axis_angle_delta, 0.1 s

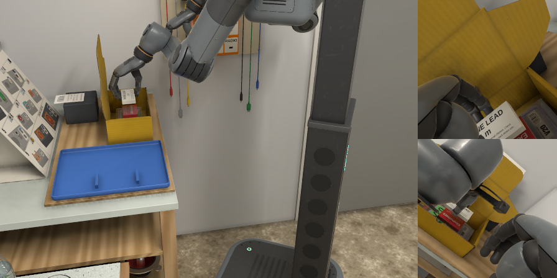R 446 -173 1042, 0 1 -100, 85 52 0, 36, tips 16 21 124, 26 73 125, 6 73 124, -15 73 121. L 559 11 927, 0 0 -100, -85 -53 0, 39, tips 16 -19 124, 26 -75 125, 6 -75 124, -15 -75 121. Base. Camera -192 1213 1490, 31 -82 -47, -94 -35 -1

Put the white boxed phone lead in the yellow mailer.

right position: 0.0 0.0 0.0; gripper: 3.6; thumb: 0.0 0.0 0.0; index: 0.0 0.0 0.0; middle: 0.0 0.0 0.0; ring: 0.0 0.1 0.0
left position: 0.0 -0.1 -2.0; gripper: 2.5; thumb: 0.1 -1.3 -0.2; index: -0.1 0.8 -0.1; middle: 0.0 0.3 0.0; ring: 0.0 0.2 0.0
base: 0.0 0.0 0.0
